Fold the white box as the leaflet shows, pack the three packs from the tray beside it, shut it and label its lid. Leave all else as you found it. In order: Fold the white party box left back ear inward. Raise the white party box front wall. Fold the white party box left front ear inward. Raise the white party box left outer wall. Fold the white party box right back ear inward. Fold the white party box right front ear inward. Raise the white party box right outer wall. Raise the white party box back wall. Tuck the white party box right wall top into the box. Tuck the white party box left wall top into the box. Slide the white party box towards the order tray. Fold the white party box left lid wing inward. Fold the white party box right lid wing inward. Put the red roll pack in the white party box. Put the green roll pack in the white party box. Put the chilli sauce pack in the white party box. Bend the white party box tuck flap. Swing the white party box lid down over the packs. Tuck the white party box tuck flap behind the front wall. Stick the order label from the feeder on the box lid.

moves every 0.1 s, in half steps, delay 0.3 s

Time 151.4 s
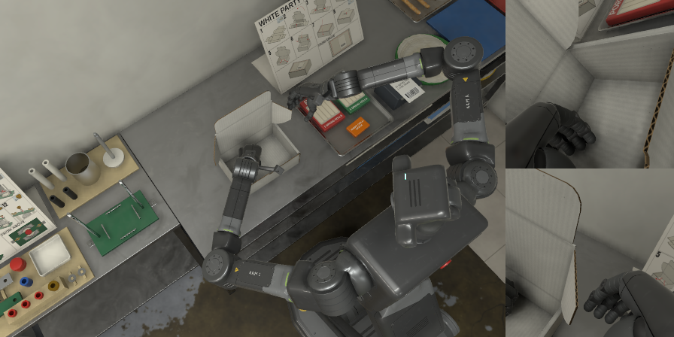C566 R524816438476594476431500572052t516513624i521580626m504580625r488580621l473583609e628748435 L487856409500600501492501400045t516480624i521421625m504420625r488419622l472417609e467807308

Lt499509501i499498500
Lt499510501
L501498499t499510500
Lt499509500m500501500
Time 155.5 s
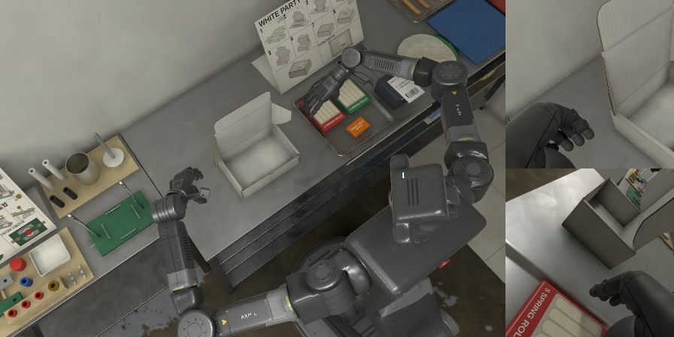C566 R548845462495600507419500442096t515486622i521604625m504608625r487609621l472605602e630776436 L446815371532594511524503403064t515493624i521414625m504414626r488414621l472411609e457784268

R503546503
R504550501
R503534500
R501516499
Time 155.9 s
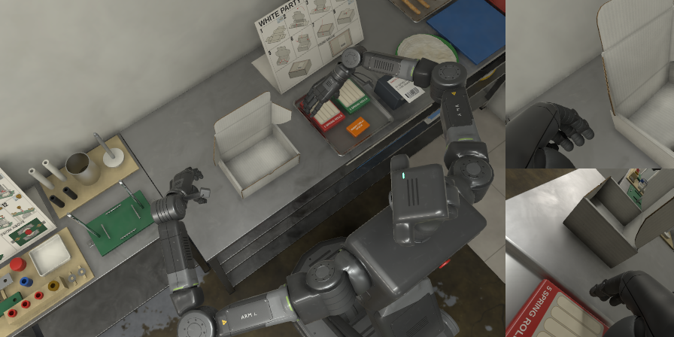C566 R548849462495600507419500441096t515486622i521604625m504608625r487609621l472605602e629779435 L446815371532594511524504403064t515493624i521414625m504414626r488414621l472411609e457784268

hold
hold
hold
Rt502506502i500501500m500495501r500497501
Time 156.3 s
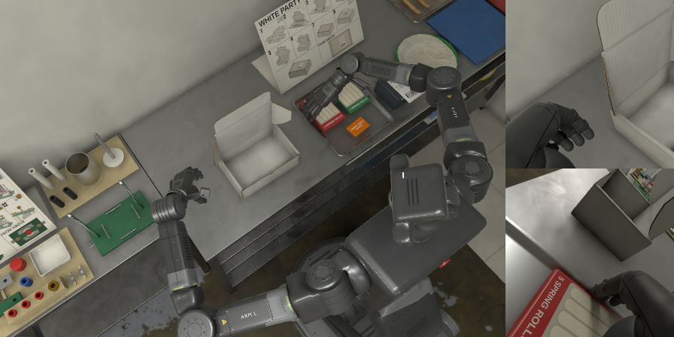C566 R548854462495600507419500442096t515486622i521604625m504608625r487609621l472605602e628781435 L446815371532594511524504403064t515493624i521414625m504414626r488414621l472411609e457784268

Rt502513503
Rt501510503
Rt500513502i500499500m500498500r500498500
Rt499513502i500497501m500497500
Rt499513502i500498501m501495500
Rr500498500
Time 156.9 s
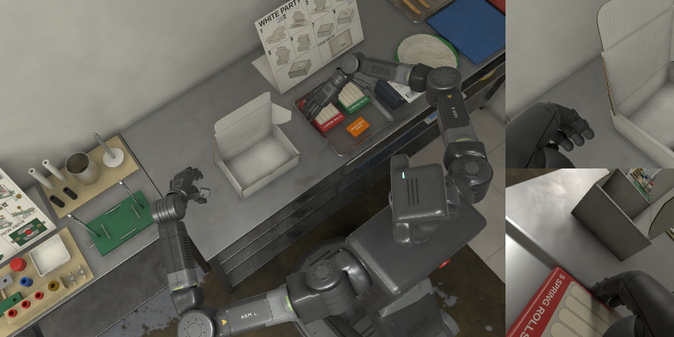C566 R548854462495600507419500442096t516493624i521606624m504605625r487606622l472605602e628781435 L446815371532594511524504403064t515493624i521414625m504414626r488414621l472411609e457784268

Ri500498501r500497500
Ri500496502r500496501
Rr500495501
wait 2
R503478500e503482503
R501456496500502500500
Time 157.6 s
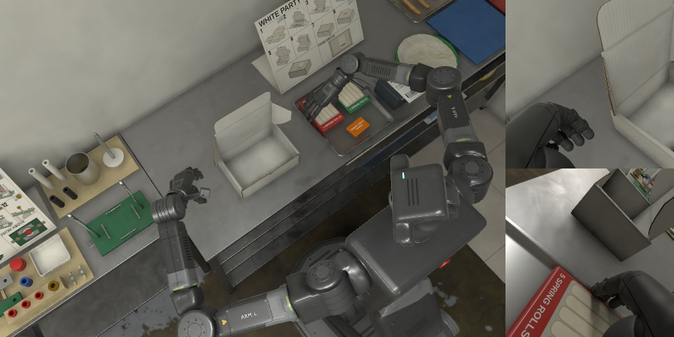C566 R548854462495600507419500442096t516494625i521606624m504605625r487604621l472605602e628781435 L446815371532594511524504403064t515493624i521414625m504414626r488414621l472411609e457784268

R498442475501512501500
R497446448500522500500
R494448425500530500500
R490448409500534500500
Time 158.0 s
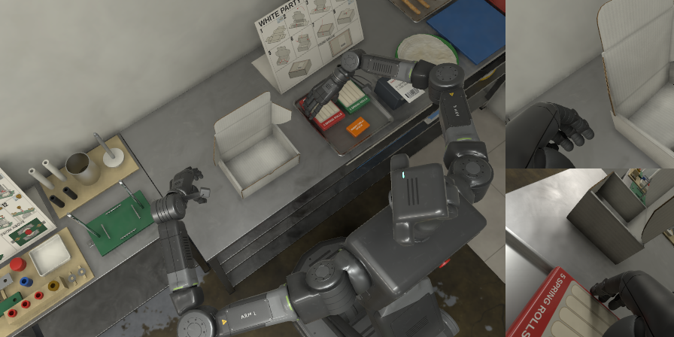C566 R548849462495600507418500443096t516494625i521606624m505605625r487602622l472605602e629778435 L446815371533594511524504403064t515493624i521414625m504414626r488414621l472411609e457784268

R487450404499536501500e531442498
R486454405499538501500e520438497
R481462418497540500500r500503500
R477470430497540500500r500504499
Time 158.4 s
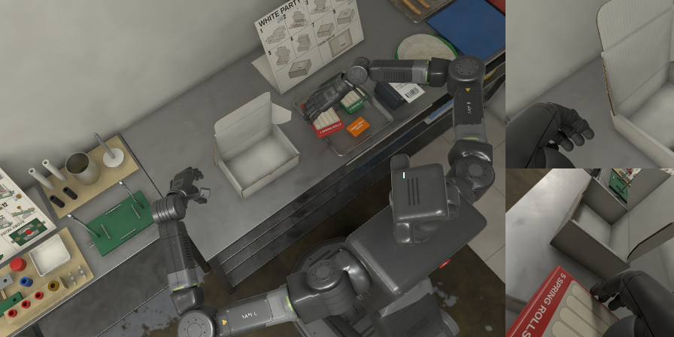C566 R546839446497600509408501462096t516494625i521606624m505605625r487601622l472605602e639770435 L446815371532594511524504403064t515493624i521414625m504414626r488414621l472411609e457784268

R471480444499538499500r500505499
R468488456500538500500r500502499
R464490463500540500500r500499500
R465490464499540501500
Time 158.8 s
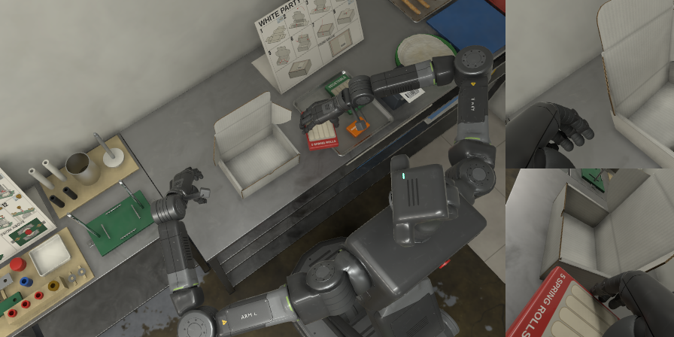C566 R542832430500600509401501488096t516494625i521606624m505605625r487604621l472605602e640759435 L446815371533594511524503403064t515493624i521414625m504414626r488414621l472411609e457784268

R465490464499538501500
R465492464500538500500
R462490464500540500500e428502500
R462492464500540500500
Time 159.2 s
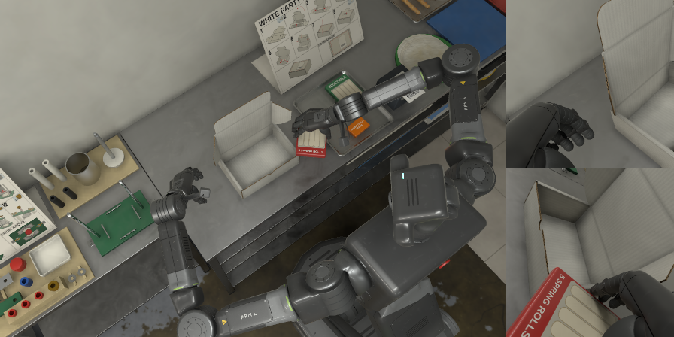C566 R534830423502600508401501515096t516494625i521606624m505605625r487604621l472605602e631758436 L446815371533594511524503403064t515493624i521414625m504414626r488414621l472411609e457784268

R451492470501538501500
R438496474501538501500
R422500480500538500500
R411504486500540500500
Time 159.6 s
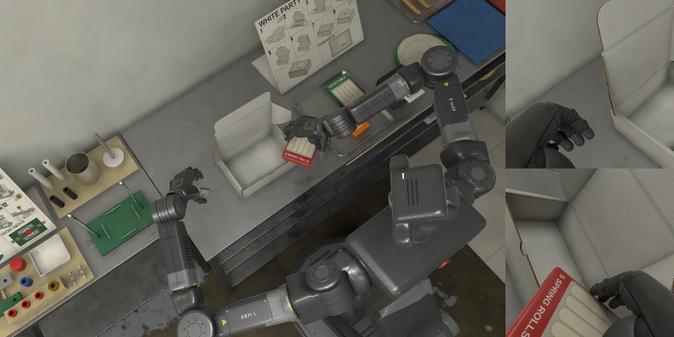C566 R525829415505600507410501545096t516494625i521606624m505605625r487604621l472605602e613760436 L446815371533594511524504403064t515493624i521414625m504414626r488414621l472411609e457784268

R405504489500538500500e385512456
R404504487501538501500e386508446
R404502487501538501500
R412502487500536503500
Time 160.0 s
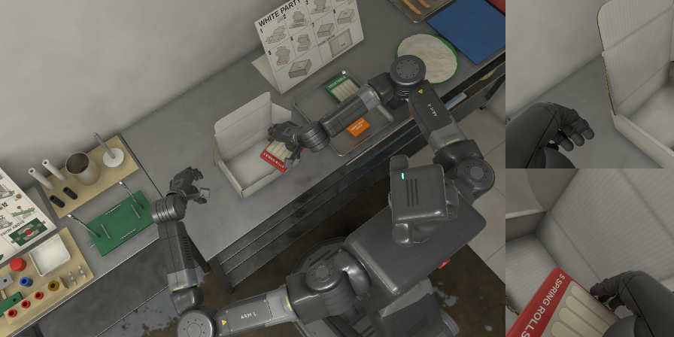C566 R509830412507600506424501565096t516494625i521606624m505605625r487604621l472605602e596762432 L446815371532594511524503403064t515493624i521414625m504414626r488414621l472411609e457784268

R445502492500522503500
hold
hold
hold
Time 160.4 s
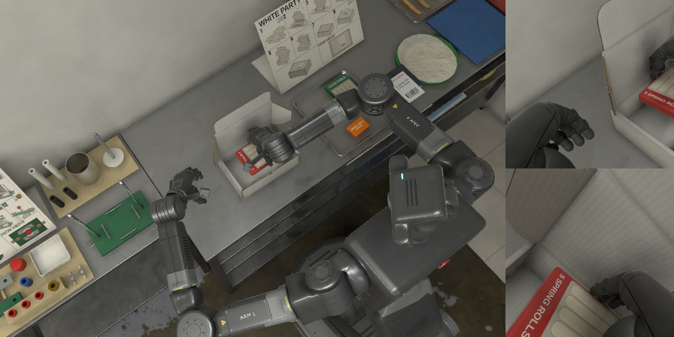C566 R490831409508600504443501582096t516494625i521606624m505605625r487604621l472605602e574765420 L446815371533594511524504403064t515493624i521414625m504414626r488414621l472411609e457784268

hold
R500524500
R500554500
R503570500
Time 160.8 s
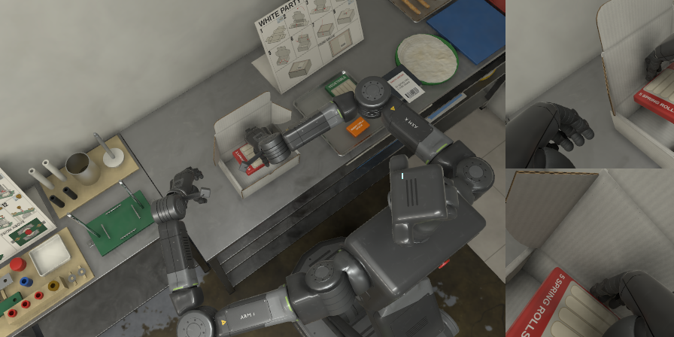C566 R489831409507600504444501583096t516494625i521606624m505605625r487604621l472605602e572766418 L446815371532594511524504403064t515493624i521414625m504414626r488414621l472411609e457784268

R504566501e495558489
R503560500e500564489
R503554500e502564487
R503540500e503552489
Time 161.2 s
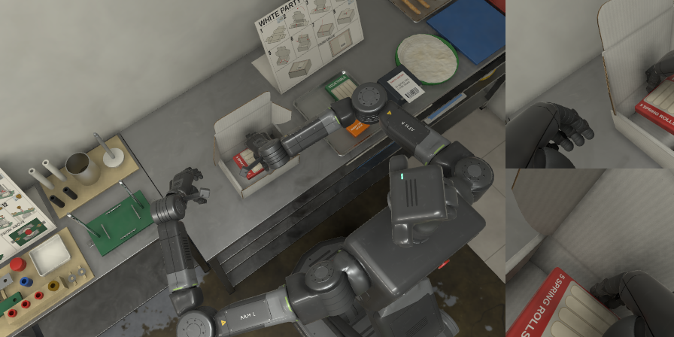C566 R489842409507600504444501583096t516494625i521606624m505605625r487604621l472605602e571772417 L446815371533594511524504403064t515493624i521414625m504414626r488414621l472411609e457784268

R503526500e502536490
R503512500
hold
R503500500500500500500
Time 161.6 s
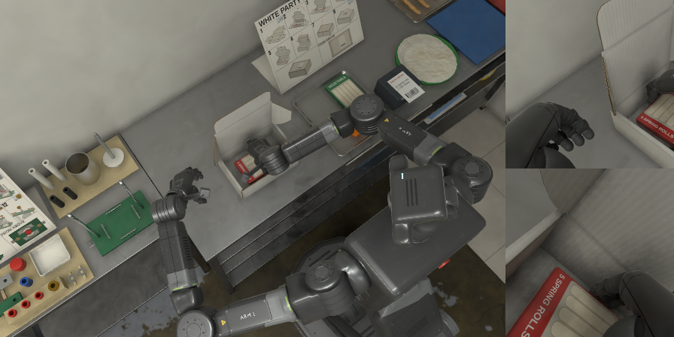C566 R489853409507600504444501583096t516494625i521606624m505605625r487604621l472605602e572784415 L446815371533594511524504403064t515493624i521414625m504414626r488414621l472411609e457784268

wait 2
Rt500506501i500499500m500497500l500501500
Rt500501500i500501500m500500501
R503494500t500499500m500501500r500501500
R503486500t500499500i500502499m500502500r500502500l500502499
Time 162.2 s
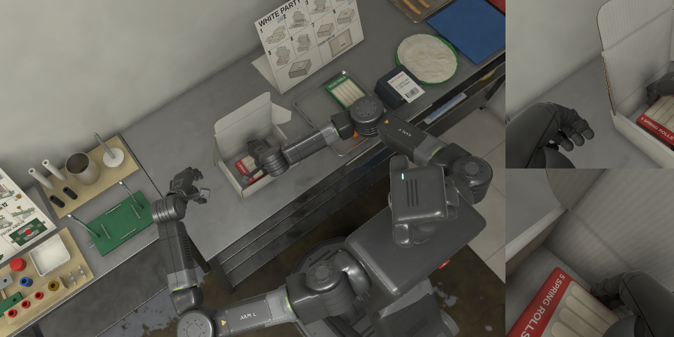C566 R489854410507600505444500583096t516494625i521606624m505605625r487604621l472605602e572786414 L446815371533594511524504403064t515493624i521414625m504414626r488414621l472411609e457784268

R503460500t500499500i500503498m500503499r500503500l500502498
R503434497t500498500i500505498m500503499r500503500l500503498
R506410497t500494498r500503499
R513400496500498500500i500503499l499502499e507448518
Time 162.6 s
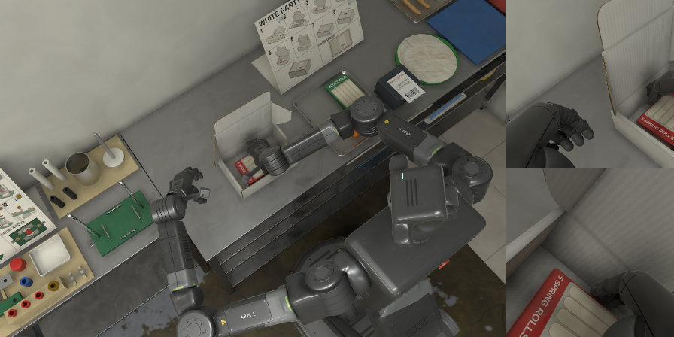C566 R489852410507600504444500583096t516492624i521605624m505607625r487606621l472606601e572786415 L446815371533594511524504403064t515493624i521414625m504414626r488414621l472411609e457784268

R535420499500486500500i500499500m500499500l500499500e529452533
R558450502500474500500i500499500l500499501
R578476505499466499500
R583484505497462500500
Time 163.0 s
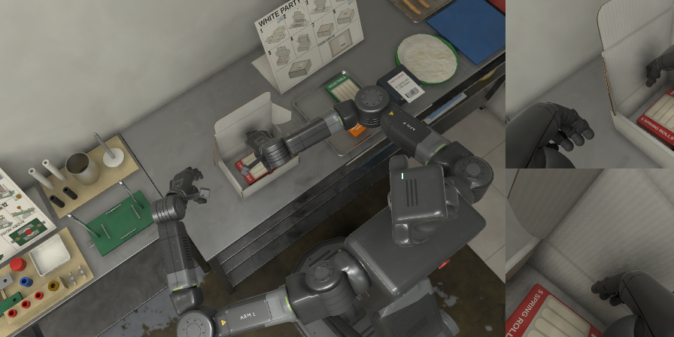C566 R491833409507600505441500581096t516486622i521608623m505609624r487609620l472607600e576775420 L446815371533594512524504403064t515493624i521414625m504414626r488414621l472411609e457784268

R588490504497460500500
R586490506499460501500
R583492511499460501500e604484533
R579494521499462501500
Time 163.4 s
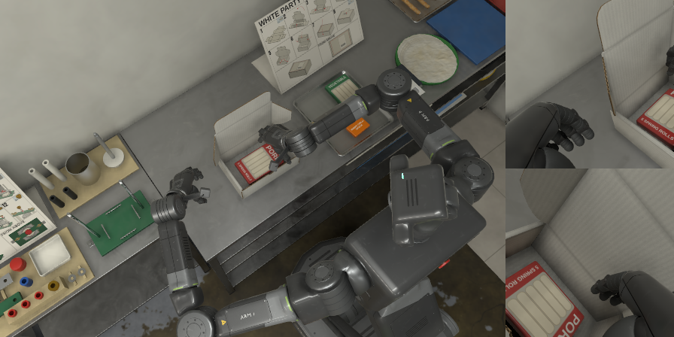C566 R505830410506600506424501566096t515486622i521608623m505608624r487609620l472606601e589773428 L446815371533594511524504403064t515493624i521414625m504414626r488414621l472411609e457784268

R576496532499460499500
R572500539499460499500
R567500543500462500500
R566502545500462500500
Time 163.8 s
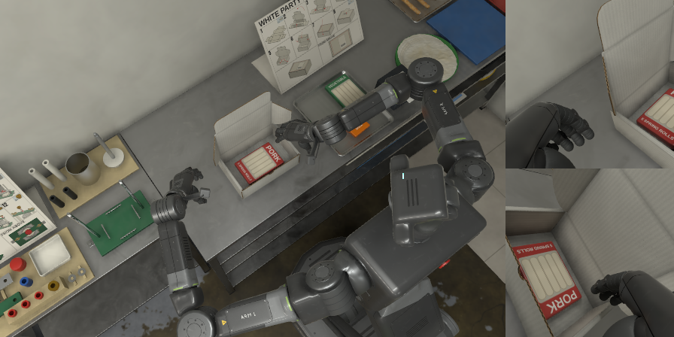C566 R522829413503600506409500542096t515486622i521608623m505608624r487609620l472606601e611771435 L446815371533594512524504403064t515493624i521414625m504414626r488414621l472411609e457784268

R566502548500460500500e586482491
R566502550500460500500e578480488
R564502563500462500500
R561506574500462500500
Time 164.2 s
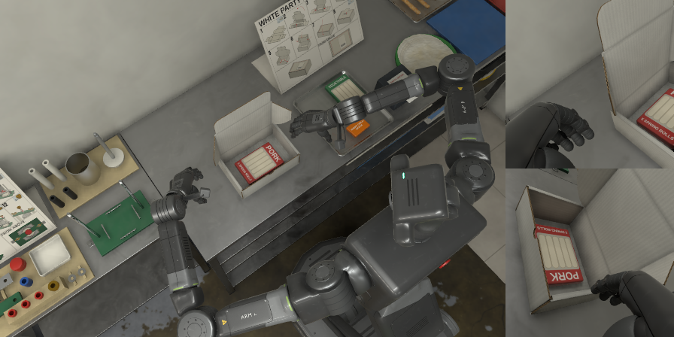C566 R535829422502600507401500515096t515486622i521608623m505608624r487609620l472606601e632769436 L446815371533594512524504403064t515493624i521414625m504414626r488414621l472411609e457784268

R557506587500464500500
R557510596501464499500
R555510600503464500500
R554510598501464501500
